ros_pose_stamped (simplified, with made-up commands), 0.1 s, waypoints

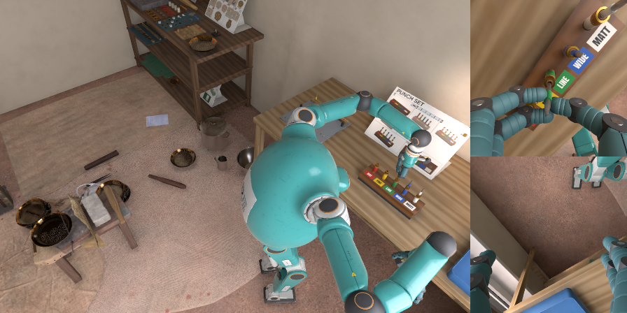R 277 -403 239, 0 0 -100, 0 100 0, 126, tips 0 -75 146, 12 74 147, -12 74 147. L 496 90 152, 3 3 -100, -42 -91 -4, 0, tips 0 9 130, 12 -10 132, -12 -2 128. Base. Camera -325 -768 1306, 5 66 -75, 100 -8 0
right_pose: {position: {x: 0.2774, y: -0.4027, z: 0.2388}, orientation: {x: -0.001, y: -1.000, z: -0.001, w: 0.001}}
right_gripper: {position: 0.1261}
right_thumb: {thumb_x: 0.0000, thumb_y: -0.0749, thumb_z: 0.1456}
right_index: {index_x: 0.0115, index_y: 0.0736, index_z: 0.1467}
right_middle: {middle_x: -0.0115, middle_y: 0.0736, middle_z: 0.1467}
left_pose: {position: {x: 0.4959, y: 0.0900, z: 0.1516}, orientation: {x: -0.977, y: 0.214, z: -0.011, w: 0.019}}
left_gripper: {position: 0.0000}
left_thumb: {thumb_x: 0.0000, thumb_y: 0.0090, thumb_z: 0.1303}
left_index: {index_x: 0.0115, index_y: -0.0100, index_z: 0.1316}
left_middle: {middle_x: -0.0115, middle_y: -0.0016, middle_z: 0.1277}
base: {forward: 0.0000, left: 0.0000, turn_left: 0.000}

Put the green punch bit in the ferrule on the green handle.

right_pose: {position: {x: 0.2766, y: -0.4022, z: 0.2392}, orientation: {x: -0.001, y: -1.000, z: -0.001, w: 0.001}}
left_pose: {position: {x: 0.4959, y: 0.0900, z: 0.1436}, orientation: {x: -0.977, y: 0.211, z: -0.014, w: 0.027}}
left_thumb: {thumb_x: 0.0000, thumb_y: 0.0014, thumb_z: 0.1256}
left_index: {index_x: 0.0115, index_y: 0.0003, index_z: 0.1260}
left_middle: {middle_x: -0.0115, middle_y: -0.0025, middle_z: 0.1272}
base: {forward: 0.0002, left: 0.0006, turn_left: 0.000}
